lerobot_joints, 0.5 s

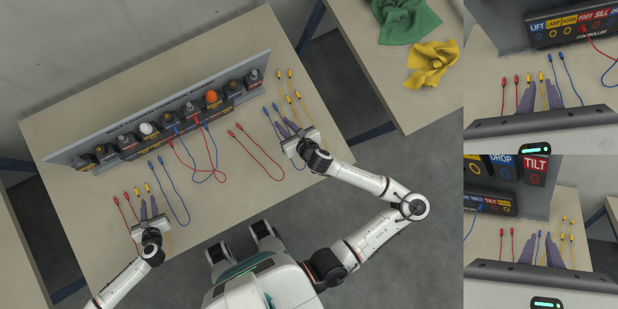R joints 126 82 -123 124 -118 57 50, 528 -370 154, 71 0 -71, 0 -100 0, 25. L joints 108 58 -123 133 -144 61 89, 505 218 68, 70 -5 -71, -7 -100 0, 26. Torso joints 306. Base. Camera 389 -86 1284, 10 -6 -99, -46 -89 0
{"right_j1.pos": 126.3, "right_j2.pos": 82.4, "right_j3.pos": -123.1, "right_j4.pos": 123.7, "right_j5.pos": -117.5, "right_j6.pos": 57.2, "right_j7.pos": 50.2, "right_grip.pos": 20, "left_j1.pos": 107.7, "left_j2.pos": 58.2, "left_j3.pos": -123.3, "left_j4.pos": 132.9, "left_j5.pos": -143.7, "left_j6.pos": 61.4, "left_j7.pos": 89.4, "left_grip.pos": 21, "t1.pos": 306.0, "forward.pos": 0.0, "left.pos": 0.0, "turn_left.pos": 0.0}

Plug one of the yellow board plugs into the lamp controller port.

{"right_j1.pos": 126.2, "right_j2.pos": 82.3, "right_j3.pos": -123.1, "right_j4.pos": 123.7, "right_j5.pos": -117.6, "right_j6.pos": 57.2, "right_j7.pos": 50.2, "right_grip.pos": 20, "left_j1.pos": 105.7, "left_j2.pos": 56.9, "left_j3.pos": -122.9, "left_j4.pos": 129.7, "left_j5.pos": -144.8, "left_j6.pos": 59.5, "left_j7.pos": 89.2, "left_grip.pos": 21, "t1.pos": 306.1, "forward.pos": 0.1, "left.pos": 0.0, "turn_left.pos": 0.0}
